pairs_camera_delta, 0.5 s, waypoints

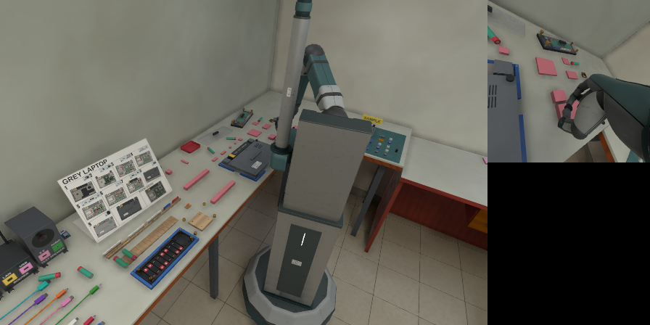R 217 -193 1733, -6 81 58, -19 -58 79, 4, tips 18 33 106, 19 59 108, 7 45 62. Base. Camera 1737, 5 -81 -58

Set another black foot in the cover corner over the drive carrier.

position x=-146 y=+74 z=-116 rotation rx=+0.8 ry=-16.4 rz=-11.0 grip=-3 thumb thumb_x=+0 thumb_y=+1 thumb_z=-2 index index_x=+1 index_y=-6 index_z=-3 middle middle_x=+0 middle_y=+0 middle_z=+0 | base forward=+0 left=+0 turn_left=+0.0
